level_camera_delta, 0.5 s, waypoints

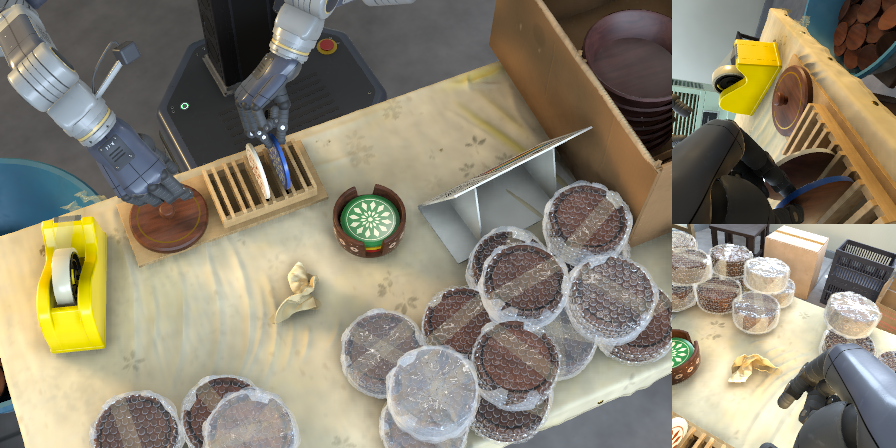R -244 1227 794, 39 89 23, 50 0 -87, 19, tips 15 23 125, 15 71 126, 6 43 75, -10 41 66, -21 39 59. L -122 1314 924, 20 85 -48, 92 0 39, 0, tips 15 -36 125, 16 -54 126, 6 -43 74, -10 -40 66, -21 -39 59. Camera 1408, -2 86 51, 100 2 0

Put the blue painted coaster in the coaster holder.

R500500500500500500499t500500500i500500500m500500500r500500500l500500500 L513414492495489508501t501488496i502511495m501500494r500500494l501499495
